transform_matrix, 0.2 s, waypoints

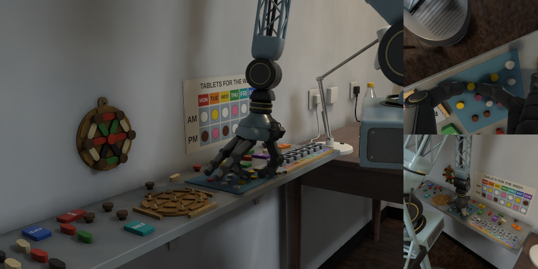R 440 -94 9, 8 10 -99, 70 70 13, 24, tips 0 -24 157, 30 124 157, 0 23 160, -30 125 157. Camera 169 947 340, 37 -91 -19, -93 -37 -4
matrix: -0.712 0.698 0.085 0.440 0.703 0.705 0.099 -0.094 0.009 0.130 -0.992 0.009; gripper: 0.024; thumb: 0.000 -0.024 0.157; index: 0.030 0.124 0.157; middle: 0.000 0.023 0.160; ring: -0.030 0.125 0.157

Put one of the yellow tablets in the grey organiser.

matrix: -0.712 0.697 0.087 0.441 0.702 0.705 0.101 -0.093 0.009 0.133 -0.991 0.008; gripper: 0.017; thumb: 0.000 -0.020 0.158; index: 0.030 0.125 0.157; middle: 0.000 0.018 0.160; ring: -0.030 0.124 0.158
